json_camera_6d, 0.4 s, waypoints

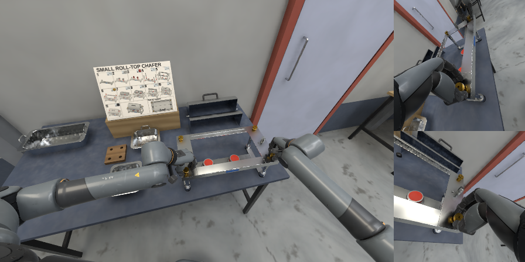R 354 110 717, -1 69 72, 11 -72 69, 16, tips 15 29 123, 25 61 124, 6 62 124, -14 42 57. L -44 167 659, -1 70 72, -75 47 -46, 30, tips 18 -24 123, 26 -70 125, 6 -71 125, -13 -40 65. Base. Camera 776, 0 -70 -71
{"right": {"position": [0.354, 0.110, 0.717], "rotation": [-0.994, -0.083, 0.069, 0.107, -0.716, 0.690], "gripper": 0.016, "thumb": [0.015, 0.029, 0.123], "index": [0.025, 0.061, 0.124], "middle": [0.006, 0.062, 0.124], "ring": [-0.014, 0.042, 0.057]}, "left": {"position": [-0.044, 0.167, 0.659], "rotation": [0.659, 0.544, -0.519, -0.752, 0.470, -0.462], "gripper": 0.030, "thumb": [0.018, -0.024, 0.123], "index": [0.026, -0.070, 0.125], "middle": [0.006, -0.071, 0.125], "ring": [-0.013, -0.040, 0.065]}, "base": [0.000, 0.000, 0.000]}

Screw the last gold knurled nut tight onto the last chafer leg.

{"right": {"position": [0.356, 0.111, 0.722], "rotation": [-0.994, -0.084, 0.070, 0.109, -0.716, 0.690], "gripper": 0.001, "thumb": [0.019, 0.058, 0.112], "index": [0.024, 0.050, 0.120], "middle": [0.006, 0.049, 0.119], "ring": [-0.013, 0.042, 0.057]}, "left": {"position": [-0.044, 0.165, 0.661], "rotation": [0.783, 0.451, -0.428, -0.622, 0.559, -0.548], "gripper": 0.032, "thumb": [0.017, -0.023, 0.123], "index": [0.026, -0.071, 0.125], "middle": [0.006, -0.072, 0.125], "ring": [-0.013, -0.040, 0.066]}, "base": [0.000, 0.000, 0.000]}
